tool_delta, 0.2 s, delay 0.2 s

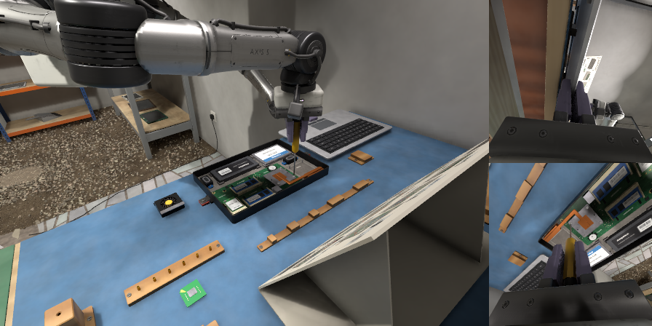R 99 268 529, 0 100 0, -100 0 3, 16. L 219 394 877, 55 0 -83, 0 -100 0, 5. Base. Camera 406, -4 54 84, 100 7 0

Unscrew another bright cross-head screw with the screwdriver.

R500500506500500488484 L500500500500500500495 B500500500
